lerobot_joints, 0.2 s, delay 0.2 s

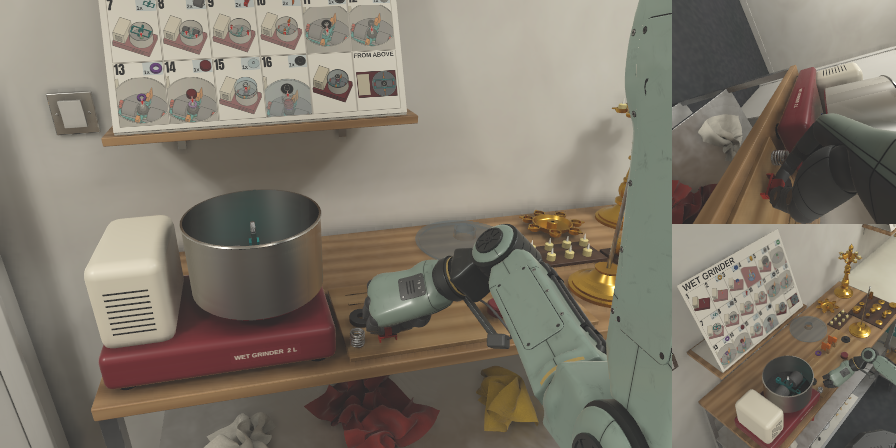R joints 60 -17 110 46 -68 -115, 386 -250 44, 37 -47 -80, 82 57 4, 0, tips 19 42 148, 22 69 150, 8 52 85, -13 48 75. Torso joints 789. Base. Camera 115 381 562, 45 -78 -43, -87 -49 -3
{"j1.pos": 60.3, "j2.pos": -16.8, "j3.pos": 110.1, "j4.pos": 46.4, "j5.pos": -67.8, "j6.pos": -115.5, "grip.pos": 0, "thumb_x.pos": 19.2, "thumb_y.pos": 42.4, "thumb_z.pos": 148.2, "index_x.pos": 21.7, "index_y.pos": 69.3, "index_z.pos": 150.1, "middle_x.pos": 8.0, "middle_y.pos": 52.2, "middle_z.pos": 84.8, "ring_x.pos": -13.5, "ring_y.pos": 48.2, "ring_z.pos": 75.0, "t1.pos": 788.6, "forward.pos": 0.0, "left.pos": 0.0, "turn_left.pos": 0.0}

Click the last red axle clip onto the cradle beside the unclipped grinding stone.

{"j1.pos": 55.9, "j2.pos": -17.5, "j3.pos": 121.4, "j4.pos": 38.5, "j5.pos": -67.6, "j6.pos": -98.2, "grip.pos": 0, "thumb_x.pos": 21.6, "thumb_y.pos": 61.3, "thumb_z.pos": 141.4, "index_x.pos": 24.7, "index_y.pos": 51.3, "index_z.pos": 143.3, "middle_x.pos": 8.1, "middle_y.pos": 52.3, "middle_z.pos": 78.9, "ring_x.pos": -13.5, "ring_y.pos": 49.4, "ring_z.pos": 70.6, "t1.pos": 788.6, "forward.pos": -0.1, "left.pos": 0.0, "turn_left.pos": 0.0}
